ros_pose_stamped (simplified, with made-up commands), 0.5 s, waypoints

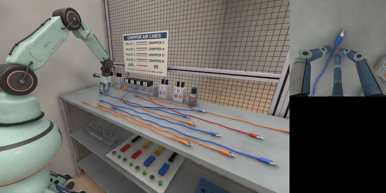R 519 180 31, 5 36 -93, 100 -2 5, 14, tips 0 -26 146, 8 5 147, -9 5 146. Base. Camera -127 -748 366, 74 58 -34, 61 -79 -2
pose: {position: {x: 0.5194, y: 0.1804, z: 0.0311}, orientation: {x: -0.700, y: -0.690, z: -0.149, w: 0.112}}
gripper: {position: 0.0145}
thumb: {thumb_x: 0.0000, thumb_y: -0.0264, thumb_z: 0.1464}
index: {index_x: 0.0083, index_y: 0.0047, index_z: 0.1466}
middle: {middle_x: -0.0086, middle_y: 0.0046, middle_z: 0.1463}
base: {forward: 0.0000, left: 0.0000, turn_left: 0.000}

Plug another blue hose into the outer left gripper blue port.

pose: {position: {x: 0.5202, y: 0.1825, z: 0.0113}, orientation: {x: -0.701, y: -0.691, z: -0.143, w: 0.102}}
gripper: {position: 0.0147}
thumb: {thumb_x: 0.0000, thumb_y: -0.0262, thumb_z: 0.1463}
index: {index_x: 0.0082, index_y: 0.0047, index_z: 0.1465}
middle: {middle_x: -0.0096, middle_y: 0.0055, middle_z: 0.1478}
base: {forward: -0.0001, left: 0.0000, turn_left: 0.000}
